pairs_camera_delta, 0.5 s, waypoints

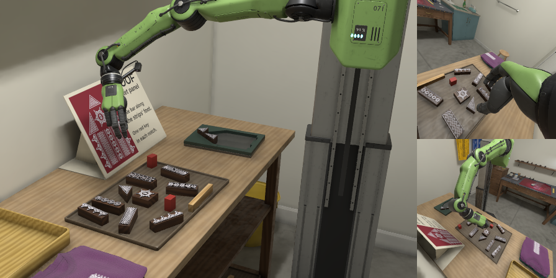R -253 -27 1698, 16 92 35, 0 35 -94, 53, tips 15 13 124, 23 80 126, 6 81 126, -10 40 66. Base. Camera 854, 3 -92 -39

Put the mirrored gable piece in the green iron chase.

position x=+1 y=-3 z=+4 rotation rx=-0.2 ry=+0.1 rz=+0.3 grip=+1 thumb thumb_x=+0 thumb_y=+0 thumb_z=+0 index index_x=+0 index_y=+0 index_z=+0 middle middle_x=+0 middle_y=-1 middle_z=+0 ring ring_x=+0 ring_y=+0 ring_z=+0 | base forward=+17 left=+0 turn_left=+1.0
